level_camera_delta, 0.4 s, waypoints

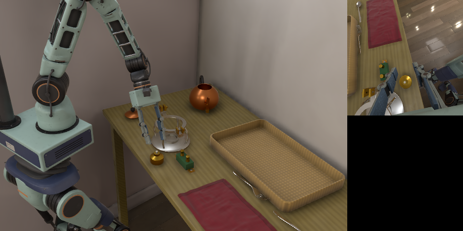R -61 792 1180, 25 87 -43, -87 0 -50, 48. Base. Camera 935, 0 51 86, 100 -1 0

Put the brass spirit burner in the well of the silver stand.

R494552548517485510500 B500500500
